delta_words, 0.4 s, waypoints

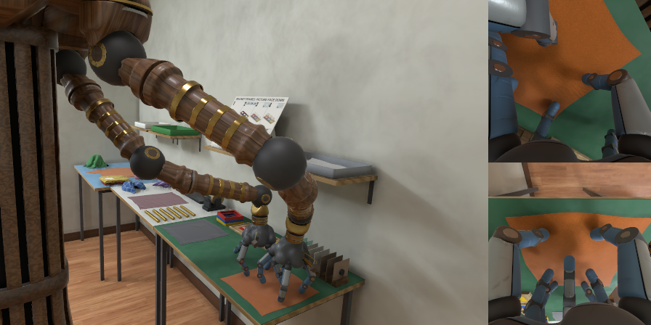R 161 599 1039, -12 98 16, -98 -14 16, 112, tips 0 -66 179, 66 0 179, 0 66 179, -66 0 179. L 80 608 1156, 1 100 -2, -82 0 -58, 72, tips 0 46 179, 143 0 160, 0 -45 179, -144 0 160. Base. Camera 627, 1 17 98, 100 -5 0

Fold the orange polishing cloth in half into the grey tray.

R down 2 away 1 tipaway 1 open 1t500499501i500500500m500500500r500500500 L down 2 close 7t500500499i504500497m500507500r497500497 B500500500
